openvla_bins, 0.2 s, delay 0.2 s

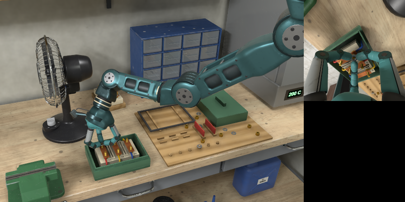R -177 155 1194, -2 85 53, 66 -39 65, 14, tips 0 -16 136, 12 7 137, -14 8 136. Base. Camera 833, 2 -85 -53

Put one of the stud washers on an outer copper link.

128 128 128 128 128 128 0 128 128 128 127 128 127 128 128 128 128 128 128
